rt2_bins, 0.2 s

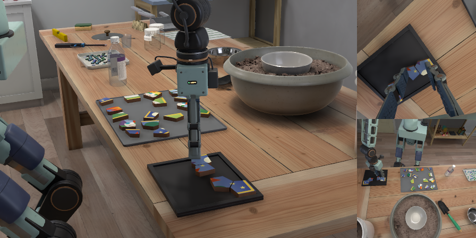R 491 -201 65, 1 -1 -100, 16 99 -1, 44. Base. Camera 358 -1178 510, 9 93 -37, 99 -11 -3

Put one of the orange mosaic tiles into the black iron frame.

0 110 166 130 128 128 141 174 128 128 128
